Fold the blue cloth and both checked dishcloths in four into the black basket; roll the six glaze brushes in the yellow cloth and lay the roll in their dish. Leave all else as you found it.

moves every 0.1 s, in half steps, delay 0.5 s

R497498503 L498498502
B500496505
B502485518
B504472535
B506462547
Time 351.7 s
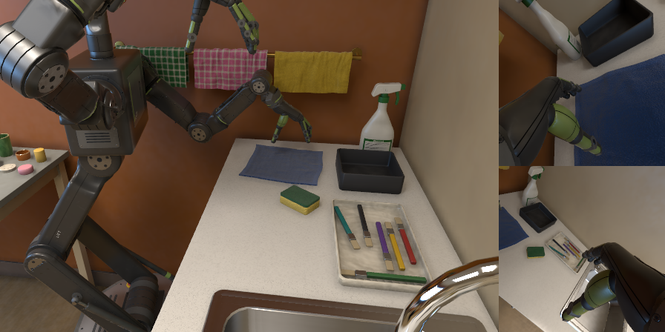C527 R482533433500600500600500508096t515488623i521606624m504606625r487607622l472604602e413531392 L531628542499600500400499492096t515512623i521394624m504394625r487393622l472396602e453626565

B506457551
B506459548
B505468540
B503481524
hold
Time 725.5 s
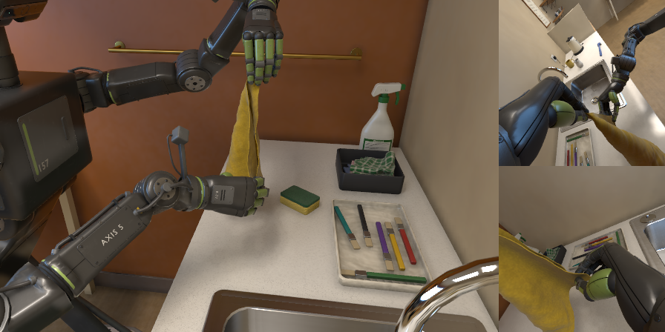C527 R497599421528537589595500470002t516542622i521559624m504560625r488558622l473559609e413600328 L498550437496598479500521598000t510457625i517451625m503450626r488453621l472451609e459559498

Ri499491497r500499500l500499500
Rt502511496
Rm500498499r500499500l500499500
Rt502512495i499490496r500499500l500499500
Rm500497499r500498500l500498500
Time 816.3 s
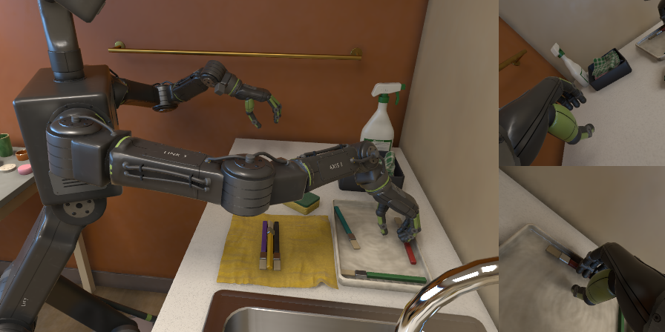C527 R583637431502600500599498487021t515529625i521565625m504564625r488566622l472567609e495582388 L510607528534594500406534500041t515481624i521425625m504425625r487424622l472423609e418602575

R494496499
hold
hold
hold
R498492499
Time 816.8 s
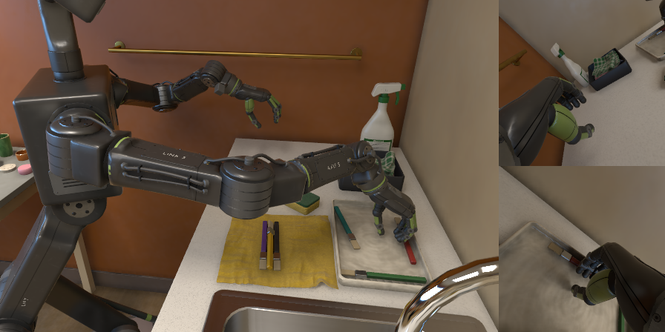C527 R581637431502600500599498487020t515529625i521565626m504564625r488566622l472567609e494582387 L510607528534594500406534500041t515481624i521425625m504425625r487424622l472423609e418602575

R500488500
R500486500
R498486499501500503500
R498490499
hold
hold
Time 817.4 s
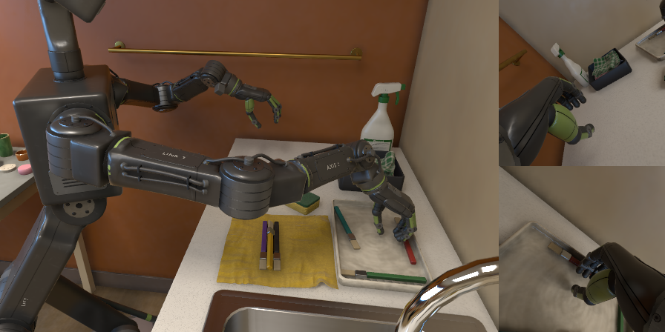C527 R581637431502600500599498487020t515529625i521565626m504564625r488566622l472567609e494582386 L510607528534594500406534500041t515481624i521425625m504425625r487424622l472423609e418602575

R499498497t500489500i500511500m500512500r500511500l500511500
R501498498t500477500i500523500m500519501r500518500l499522500
Rt500476499i500523499m500523500r500523500
Rt500484499i500515499r500515500l501511498
R498498499r500508500l501505498
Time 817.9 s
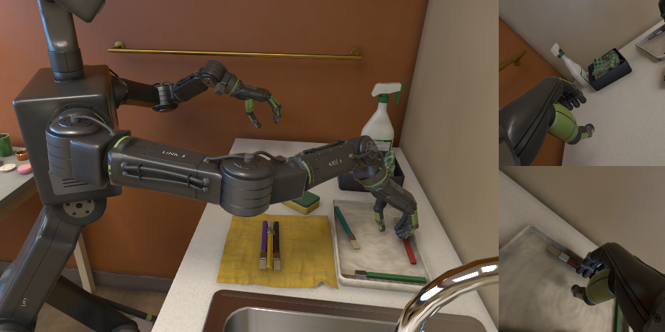C527 R581635431500600500599500487020t515529625i521565626m504564625r488566622l472567609e495581387 L510607528534594500406534500041t515481624i521425625m504425625r487424622l472423609e418602575

Rm500503500
hold
hold
hold
R498498499
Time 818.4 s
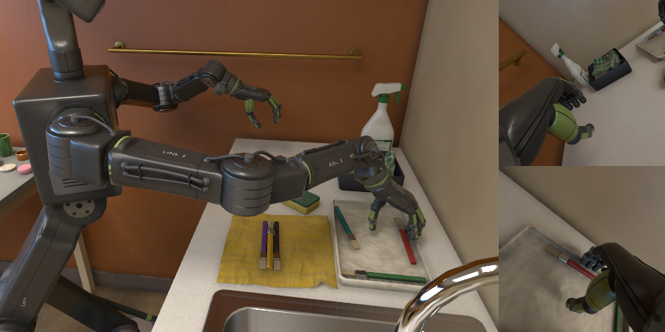C527 R582635431500600500599500487070t515504624i521590625m504589625r488590622l473589609e495581387 L510607528534594500406534500041t515481624i521425625m504425625r487424622l472423609e418602575

R498502499
R498506499
R498506499
R496504498
R496504498
R498504499
R498498499
hold
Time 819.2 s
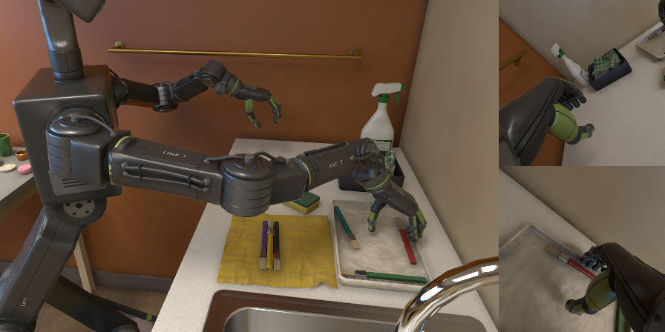C527 R582636431500600500599500487073t515502624i521591625m504591625r488591622l473589609e495582387 L510607528534594500406534500041t515481624i521425625m504425625r487424622l472423609e418602575

R498496499
hold
hold
hold
Rm500502499
R496498500
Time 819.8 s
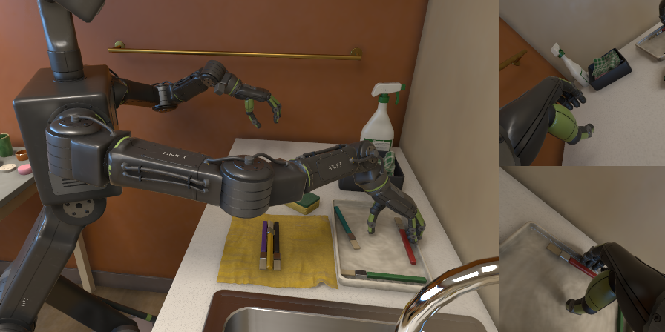C527 R582637431500600500599500487073t515502624i521591625m504590625r488591622l473589609e495582387 L510607528534594500406534500041t515481624i521425625m504425625r487424622l472423609e418602575

R496500500499500502500m500502500
R494502499m500500501
R493502501
R491504500
R491506500m500499500
R491506500
R498498499m500497500
R501498498i501499500
Rm500497500
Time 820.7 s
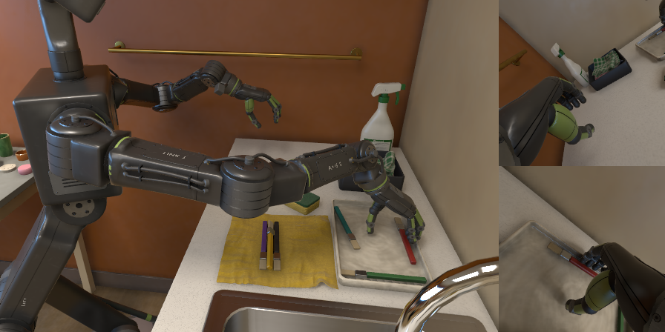C527 R581637431500600500599500487074t515502624i521591625m504592625r488591622l473589609e495582387 L510607528534594500406534500041t515481624i521425625m504425625r487424622l472423609e418602575

hold
hold
Ri500499501
R498500499
hold
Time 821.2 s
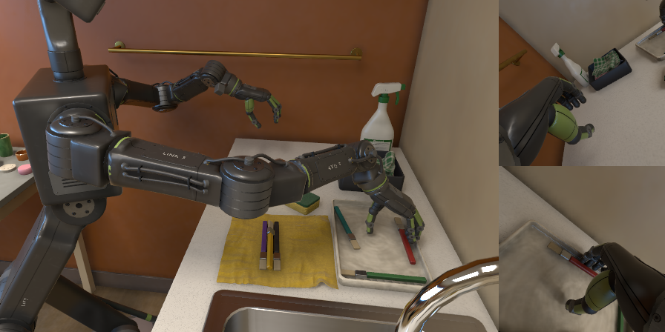C527 R581637431500600500599500487074t515502624i521591625m504591625r488591622l473589609e495583387 L510607528534594500406534500041t515481624i521425625m504425625r487424622l472423609e418602575

R500502500i499500500
hold
Rm500499501
hold
Rm500500501
R494502499
hold
R492502498i500500499
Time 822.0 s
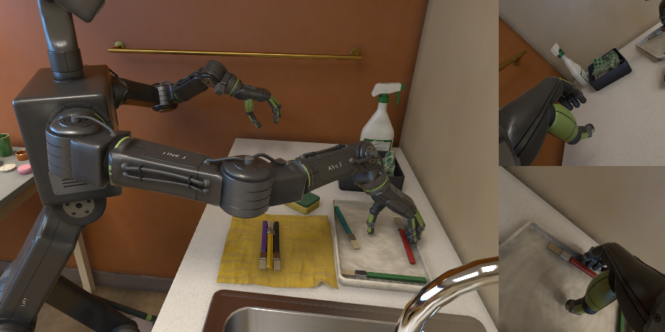C527 R581637431500600500599500487072t515502624i521591626m504589625r488591622l473589609e495583388 L510607528534594500406534500041t515481624i521425625m504425625r487424622l472423609e418602575

R491502500
R491502500m500499500
R489502499
R489502499
R489502499i500500501
R488502501
R488502501m500497500
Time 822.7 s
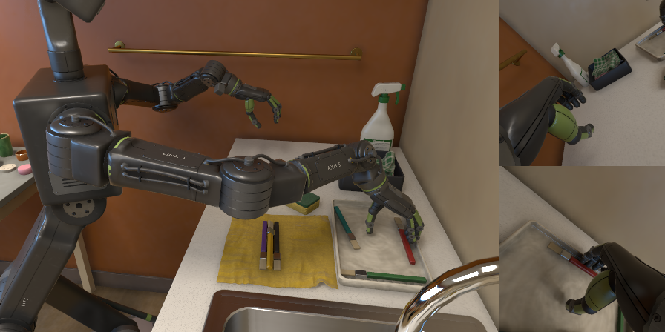C527 R581637431500600500599500487074t515502624i521591625m504592626r488591622l473590609e494583387 L510607528534594500406534500041t515481624i521425625m504425625r487424622l472423609e418602575

R489502499
R491502500i501499500
hold
hold
Rm501497500
